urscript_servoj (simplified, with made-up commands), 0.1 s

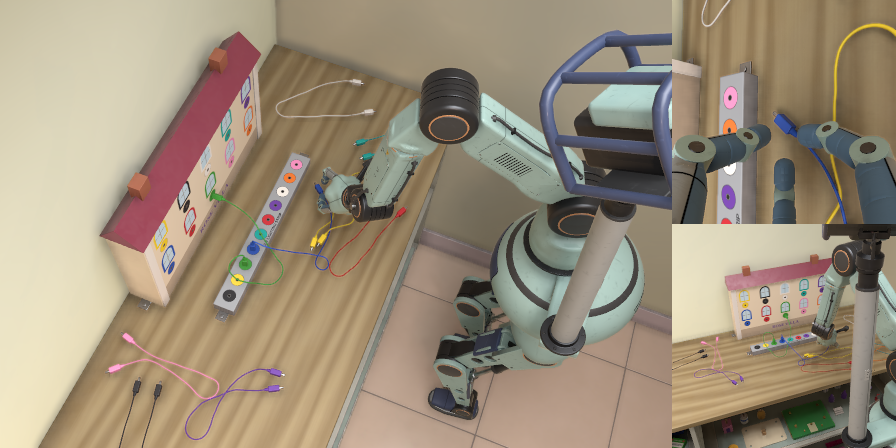R joints -16 39 123 -113 39 -18, 497 6 853, 53 -42 -73, -59 44 -68, 26, tips 0 -21 146, 18 11 146, -18 11 146. Torso joints 288. Base. Camera 181 937 2420, 15 -47 -87, -93 -37 4
servoj([-0.2780, 0.6804, 2.1409, -1.9702, 0.6772, -0.3150])
rq_move(209)
set_thumb([0.000, -0.021, 0.146])
set_index([0.018, 0.011, 0.146])
set_middle([-0.018, 0.011, 0.146])
set_torso([0.288])
set_base([0.000, 0.000, 0.0000])

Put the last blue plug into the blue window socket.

servoj([-0.2781, 0.6823, 2.1451, -1.9865, 0.6818, -0.2980])
rq_move(210)
set_thumb([0.000, -0.021, 0.147])
